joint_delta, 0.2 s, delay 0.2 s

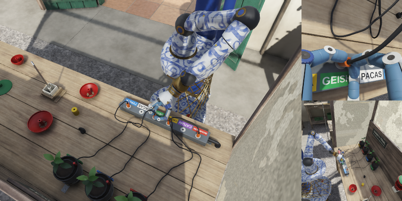R joints -89 55 -61 135 5 -10 144, 498 119 862, 72 -26 -64, -20 -96 16, 5, tips 0 -16 133, 5 4 131, -5 8 130. Torso joints 501. Base. Camera 903 477 1805, -41 -37 -83, -62 78 -4

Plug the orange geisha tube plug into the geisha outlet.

R496501495504500501497495t500516489i484489486m512489488 B500500500
